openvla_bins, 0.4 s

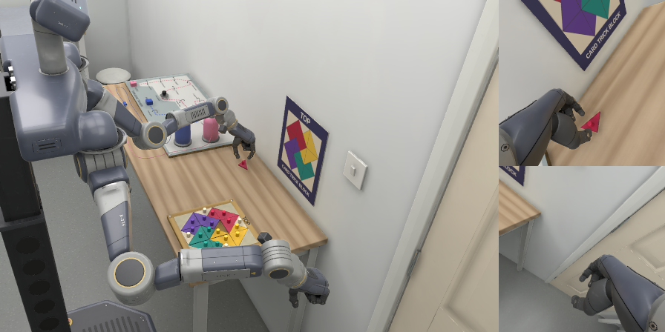R 137 336 1186, -8 81 58, 89 -20 40, 18, tips 15 24 125, 15 70 126, 7 43 74, -10 40 66, -22 39 60. L -22 -39 1858, -7 81 58, -100 -5 -5, 16, tips 15 -25 124, 15 -69 125, 6 -43 74, -10 -40 66, -22 -39 59. Base. Camera 1094, 8 -81 -58

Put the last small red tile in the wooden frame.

128 128 128 128 128 128 47 128 128 128 128 128 128 128 128 128 128 128 128 128 128 128 127 140 137 128 128 128 0 129 121 127 129 134 127 128 128 125 128 128 126 128 128 127 128 128 128
